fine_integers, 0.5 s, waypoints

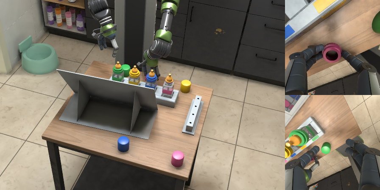R 443 -79 162, 0 0 -100, -69 -73 0, 65, tips 0 -42 145, 12 41 147, -12 41 147. L 443 130 18, 0 0 -100, -75 -66 0, 42, tips 0 30 145, 12 -29 147, -12 -30 147. Base. Camera 1981 179 1299, -74 -4 -68, -9 99 4
44307,-7931,16231,-29156,11611,-21,6514,0,-4164,14514,1152,4069,14683,-1151,4051,14655,44293,13023,1850,-28582,12975,-23,4239,0,3015,14476,1151,-2853,14665,-1152,-3016,14671,0,0,0

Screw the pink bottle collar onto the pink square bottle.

44304,-7917,16233,-29158,11612,-13,6522,0,-4187,14515,1152,4102,14685,-1152,4083,14657,44307,13025,1848,-28582,12974,-26,2740,0,1531,14102,1152,-1697,14367,-1152,-1567,14374,0,-2,1
